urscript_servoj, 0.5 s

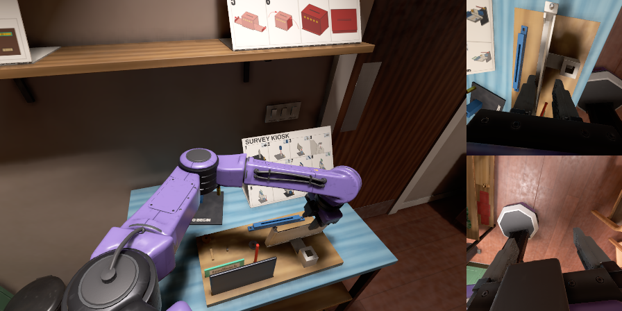R joints 82 94 127 123 -10 -150 95, 345 -396 392, 0 0 -100, 0 -100 0, 94. L joints 83 42 92 92 -70 -114 -118, 563 225 191, 10 22 -97, -42 -88 -24, 30. Torso joints 826. Base. Head 49 37. Camera 108 64 756, 52 60 -60, 75 -66 0
servoj([1.4387, 1.6445, 2.2118, 2.1548, -0.1823, -2.6233, 1.6610]) # right
rq_move(0) # right
servoj([1.4459, 0.7272, 1.6017, 1.5989, -1.2260, -1.9943, -2.0561]) # left
rq_move(174) # left
set_torso([0.826])
set_base([0.000, 0.000, 0.0000])
set_head([0.8554, 0.6456])

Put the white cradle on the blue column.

servoj([1.4388, 1.6439, 2.2120, 2.1554, -0.1816, -2.6231, 1.6625]) # right
servoj([1.4265, 0.7311, 1.5988, 1.5941, -1.2579, -1.9626, -2.0779]) # left
set_base([0.000, 0.000, -0.0003])
